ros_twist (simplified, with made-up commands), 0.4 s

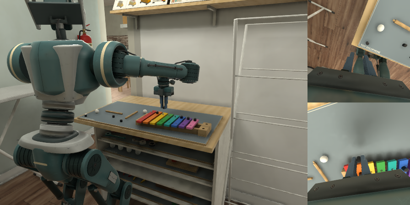R 457 -307 77, 1 0 -100, -19 -98 0, 14. L 318 202 129, 0 0 -100, 0 -100 0, 28. Base. Camera -698 -621 460, 91 30 -29, 30 -95 -2

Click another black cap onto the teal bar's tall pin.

right_twist: {linear: {x: -0.187, y: -0.161, z: 0.036}, angular: {x: 0.00, y: 0.00, z: 0.00}}
right_gripper: {position: 0.007}
left_twist: {linear: {x: 0.000, y: 0.000, z: 0.000}, angular: {x: 0.00, y: 0.00, z: 0.00}}
left_gripper: {position: 0.028}
cmd_vel: {linear: {x: 0.000, y: 0.000}, angular: {z: 0.000}}
